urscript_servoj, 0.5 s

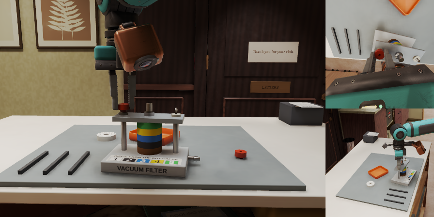R joints -1 10 83 0 87 -167, 762 17 143, 0 0 -100, -20 -98 0, 24. Base. Camera 219 211 231, 87 -47 -17, -47 -88 0
servoj([-0.0241, 0.1754, 1.4459, 0.0015, 1.5167, -2.9173])
rq_move(199)
set_base([0.000, 0.000, 0.0000])

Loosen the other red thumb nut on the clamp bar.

servoj([-0.0249, 0.1760, 1.4457, 0.0013, 1.5174, -2.9186])
rq_move(165)
set_base([0.000, 0.000, -0.0001])
